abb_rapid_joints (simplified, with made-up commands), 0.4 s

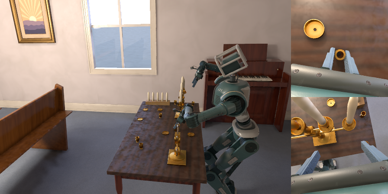R joints 74 109 -44 133 -76 87 29, 308 -397 281, 41 0 -91, 1 -100 0, 110. L joints 75 28 -96 115 -137 77 79, 450 33 38, 48 -13 -87, -25 -97 0, 26. Torso joints 295. Base. Camera 358 1755 930, 18 -92 -34, -98 -18 -3
T_ROB_R: MoveAbsJ [73.7,108.8,-43.5,133.4,-76.1,86.9,28.9], v10, fine, tool0;
T_ROB_R: g_MoveTo 110.0;
T_ROB_L: MoveAbsJ [75.3,27.8,-96.1,114.8,-136.7,76.8,79.0], v10, fine, tool0;
T_ROB_L: g_MoveTo 25.6;
Set_torso [295.0];
Set_base [0.0,0.0,0.0];

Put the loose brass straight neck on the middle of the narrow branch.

T_ROB_R: MoveAbsJ [73.8,108.9,-43.5,133.4,-76.1,86.8,28.9], v10, fine, tool0;
T_ROB_L: MoveAbsJ [75.9,28.2,-95.5,115.5,-135.8,77.4,78.8], v10, fine, tool0;
T_ROB_L: g_MoveTo 0.1;
